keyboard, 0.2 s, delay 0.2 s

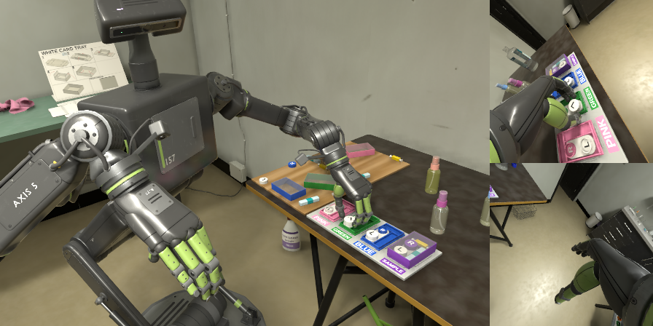R -120 371 429, 0 100 0, 85 0 -53, 96, tips 15 -12 123, 21 106 124, 4 106 125, -13 107 122, -28 104 102. L 223 585 826, -1 100 1, -60 -1 80, 32, tips 15 -23 124, 23 -70 125, 6 -71 125, -10 -40 65, -21 -39 59. Base. Camera 620, -4 44 90, 100 8 0

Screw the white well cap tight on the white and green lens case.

L> d1 q7 x8 thumb 0 -3 0 index 0 3 0 middle 0 4 0
